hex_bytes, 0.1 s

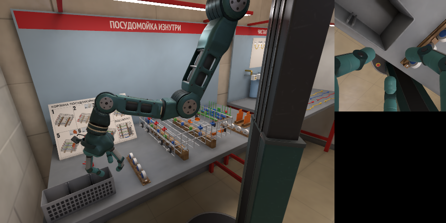R -220 378 480, 10 97 20, 70 -21 68, 48, tips 0 -32 153, 28 16 152, -28 16 153. Base. Camera 505, -1 34 94, 100 4 0

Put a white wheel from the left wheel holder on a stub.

7D68EB89E7AA7F489CAD5800800800800800800800800800800800800
